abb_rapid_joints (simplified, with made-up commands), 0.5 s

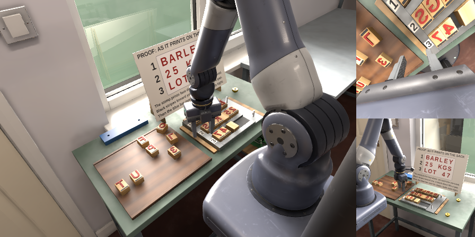R joints 8 39 117 -1 24 20, 373 -45 80, 0 -1 -100, -45 -89 1, 49. Torso joints 507. Base. Camera -56 364 621, 63 -46 -63, -64 -77 -8
MoveAbsJ [7.9,39.2,117.0,-1.2,23.7,20.1], v10, fine, tool0;
g_MoveTo 49.0;
Set_torso [506.9];
Set_base [0.0,0.0,0.0];

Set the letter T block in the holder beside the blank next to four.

MoveAbsJ [-17.3,41.2,111.3,0.2,27.4,73.0], v300, fine, tool0;
Set_base [0.0,-0.1,0.0];
